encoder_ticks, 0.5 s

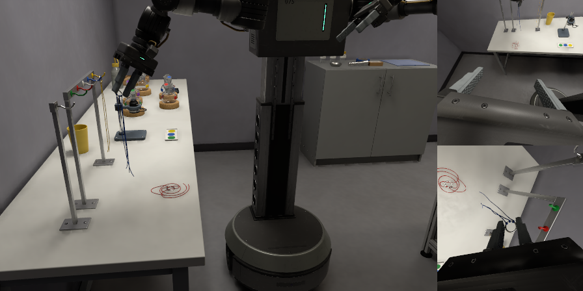R joints 89 -3 81 97 70 -14 -38, 502 -643 1112, 21 -49 -85, 54 -67 52, 25. L joints 91 39 -61 136 -63 -1 -84, 428 45 1256, 22 -75 -62, -95 -2 -31, 110. Torso joints 839. Camera 1495 -474 1346, -92 10 -38, 11 99 0
3059,2017,2973,3157,2842,1885,1620,25,3085,2490,1353,3599,1329,2031,1088,110,839

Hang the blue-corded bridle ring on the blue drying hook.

3214,2079,3031,3367,2843,1890,877,22,3083,2488,1351,3599,1329,2028,1087,110,841
